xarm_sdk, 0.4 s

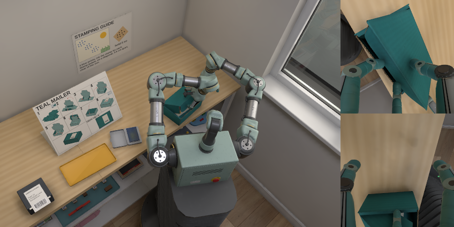R 561 -180 929, 1 -1 -100, -100 -6 -1, 142, tips 0 -83 147, 70 41 146, -72 41 146. L 423 -41 982, 31 24 -92, 72 57 39, 55, tips 0 35 146, 30 -18 146, -31 -19 147. Base. Camera -656 438 2360, 57 -20 -79, -19 -98 11
right.set_servo_cartesian([561.1, -180.5, 929.2, -179.7, -0.4, -86.6])
right.set_gripper_position(850)
right.move_thumb(0.0, -82.6, 146.6)
right.move_index(70.3, 40.7, 146.4)
right.move_middle(-71.9, 41.0, 146.1)
left.set_servo_cartesian([423.0, -40.8, 981.9, 156.8, 0.1, 128.6])
left.set_gripper_position(328)
left.move_thumb(0.0, 35.3, 146.4)
left.move_index(30.0, -18.4, 146.2)
left.move_middle(-30.6, -18.6, 146.6)
base.move(0.0, 0.0, 0.0)

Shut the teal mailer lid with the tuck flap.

right.set_servo_cartesian([561.7, -181.3, 923.1, -179.2, -2.1, -86.4])
right.set_gripper_position(798)
right.move_thumb(0.0, -81.8, 146.8)
right.move_index(70.2, 40.6, 146.7)
right.move_middle(-65.8, 38.5, 148.4)
left.set_servo_cartesian([418.9, -44.5, 954.1, 151.4, -0.1, 128.5])
left.set_gripper_position(312)
left.move_thumb(0.0, 33.8, 147.5)
left.move_index(30.0, -15.5, 146.2)
left.move_middle(-30.6, -15.5, 146.4)
base.move(0.1, -0.1, 0.0)
